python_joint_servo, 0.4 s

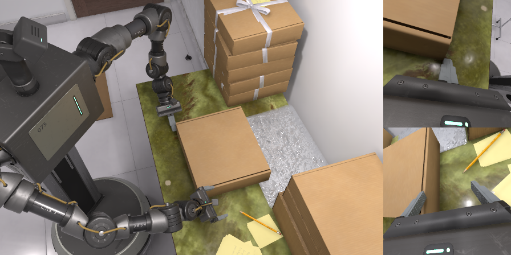R joints 55 -6 -77 46 -30 -9 -115, 612 173 83, 31 68 -67, 81 -56 -20, 110. L joints 1 79 -84 106 26 4 -136, 254 418 21, 53 -46 -71, -66 -75 0, 0. Torso joints 811. Camera 844 -375 1491, -29 47 -83, 86 50 -2
right.servo_j([0.958, -0.109, -1.352, 0.806, -0.526, -0.158, -2.004])
right.gripper.move(0.110)
left.servo_j([0.016, 1.379, -1.462, 1.858, 0.447, 0.066, -2.375])
left.gripper.move(0.000)
torso.move(0.811)

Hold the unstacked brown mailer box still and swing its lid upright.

right.servo_j([0.956, -0.129, -1.378, 0.772, -0.512, -0.181, -2.026])
left.servo_j([0.028, 1.374, -1.455, 1.860, 0.428, 0.057, -2.370])
